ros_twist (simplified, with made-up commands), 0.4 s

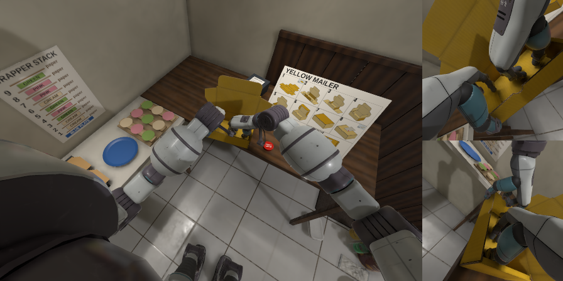R 627 57 825, 24 -2 -97, 17 99 2, 26, tips 21 34 154, 29 80 154, 6 81 154. L 603 193 846, 2 26 -97, -100 4 -1, 45, tips 17 -10 153, 38 -100 154, 8 -50 80. Base. Camera 111 24 1521, 51 18 -84, 34 -94 0

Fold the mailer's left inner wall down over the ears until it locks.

right_twist: {linear: {x: 0.000, y: 0.000, z: -0.004}, angular: {x: 0.00, y: 0.00, z: 0.00}}
right_gripper: {position: 0.027}
right_thumb: {thumb_x: 0.002, thumb_y: 0.001, thumb_z: -0.002}
right_index: {index_x: 0.000, index_y: 0.000, index_z: 0.000}
right_middle: {middle_x: 0.000, middle_y: 0.000, middle_z: 0.000}
left_twist: {linear: {x: -0.017, y: 0.011, z: 0.029}, angular: {x: 0.05, y: 0.01, z: 0.11}}
left_gripper: {position: 0.044}
left_thumb: {thumb_x: -0.004, thumb_y: 0.003, thumb_z: 0.000}
left_index: {index_x: 0.000, index_y: 0.000, index_z: 0.000}
left_middle: {middle_x: 0.000, middle_y: 0.000, middle_z: 0.000}
cmd_vel: {linear: {x: 0.000, y: 0.000}, angular: {z: 0.000}}
